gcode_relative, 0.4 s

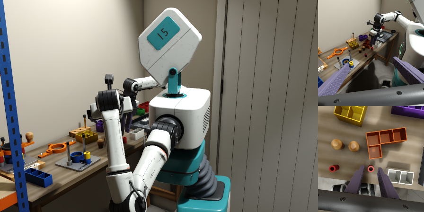R 391 -219 905, 18 -5 -98, -28 -96 0, 39. L 236 231 1148, 31 -83 -46, -89 -43 16, 128. Base. Camera -239 1263 1515, 27 -92 -28, -96 -29 0

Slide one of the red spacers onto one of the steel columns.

T1 G91 G1 X-1.4 Y-2.3 Z-9.8 A0.2 B0.3 C-0.5 S38.8
